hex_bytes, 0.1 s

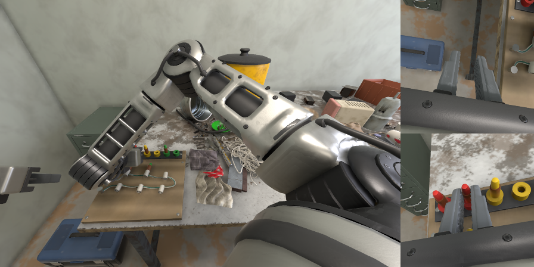R -233 343 382, -3 50 87, 100 1 4, 11. L -383 301 230, 2 79 62, 100 0 -3, 20. Camera 384, 0 58 82, 100 0 0

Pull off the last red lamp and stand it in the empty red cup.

8107F67F580E80E801FF4800800800800800800D0C
